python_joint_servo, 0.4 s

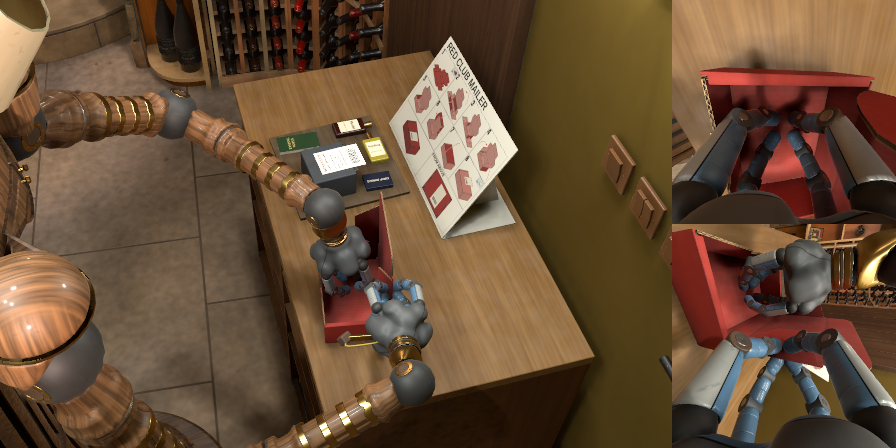R joints 39 13 -38 98 73 -79 -21, 689 -47 953, 28 90 -34, 74 2 67, 13, tips 0 -17 176, 16 -4 172, -2 15 175, -15 2 176. L joints 41 56 -99 101 44 -83 -84, 661 96 824, 21 0 -98, 83 52 18, 23, tips 0 21 179, 21 0 179, -1 -21 179, -21 0 179. Torso joints 411. Base. Camera 224 -901 2329, 24 59 -77, 93 -38 0
right.servo_j([0.673, 0.231, -0.664, 1.709, 1.281, -1.384, -0.374])
right.gripper.move(0.013)
right.move_thumb(0.000, -0.017, 0.176)
right.move_index(0.016, -0.004, 0.172)
right.move_middle(-0.002, 0.015, 0.175)
right.move_ring(-0.015, 0.002, 0.176)
left.servo_j([0.715, 0.977, -1.729, 1.770, 0.766, -1.455, -1.473])
left.gripper.move(0.023)
left.move_thumb(0.000, 0.021, 0.179)
left.move_index(0.021, 0.000, 0.179)
left.move_middle(-0.001, -0.021, 0.179)
left.move_ring(-0.021, 0.000, 0.179)
torso.move(0.411)
base.move(0.000, 0.000, 0.000)

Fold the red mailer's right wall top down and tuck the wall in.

right.servo_j([0.763, 0.193, -0.608, 1.747, 1.297, -1.527, -0.417])
right.gripper.move(0.048)
right.move_thumb(0.000, -0.033, 0.178)
right.move_index(0.037, -0.001, 0.178)
right.move_middle(-0.001, 0.031, 0.177)
right.move_ring(-0.032, 0.000, 0.177)
left.servo_j([0.717, 0.970, -1.738, 1.766, 0.757, -1.446, -1.470])
left.gripper.move(0.051)
left.move_index(0.027, 0.000, 0.182)
left.move_middle(-0.002, -0.049, 0.189)
left.move_ring(-0.020, 0.000, 0.180)
